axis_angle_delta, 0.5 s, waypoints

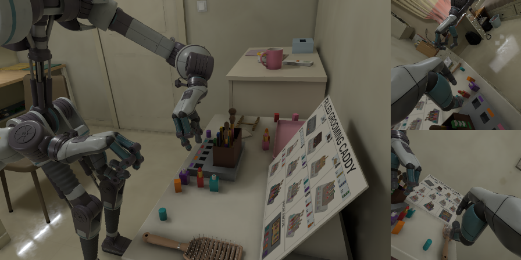R 529 -341 162, 66 6 -75, 74 6 67, 10, tips 24 37 134, 26 80 135, 9 54 93. L 600 -105 132, 24 -18 -95, 17 98 -14, 24, tips 21 -27 153, 22 -89 155, 9 -54 93. Base. Camera 864 -794 528, -31 84 -44, 95 31 -7

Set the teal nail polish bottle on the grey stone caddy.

right position: 0.0 0.0 0.0; rotation: 0.65 -0.22 0.73 0.1; gripper: 1.0; thumb: 0.0 -0.1 0.0; middle: 0.0 0.0 0.0
left position: 7.8 -5.5 -5.0; rotation: 0.39 0.69 0.60 21.8; gripper: 2.5; thumb: 0.0 0.0 0.0; index: 0.0 0.0 0.0; middle: 0.0 0.0 0.0
base: 0.0 0.0 0.0
